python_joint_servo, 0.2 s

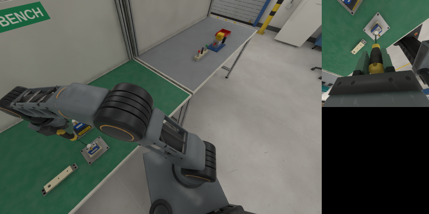R joints -62 34 72 0 74 -117, 310 477 272, 0 -1 -100, -2 -100 1, 31. Torso joints 540. Base. Camera 9 148 737, 55 -15 -82, -26 -97 0
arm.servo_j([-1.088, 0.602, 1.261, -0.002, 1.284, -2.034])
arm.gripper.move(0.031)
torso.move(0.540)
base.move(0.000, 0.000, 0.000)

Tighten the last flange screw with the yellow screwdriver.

arm.servo_j([-1.086, 0.607, 1.250, 0.004, 1.292, -2.464])
arm.gripper.move(0.022)
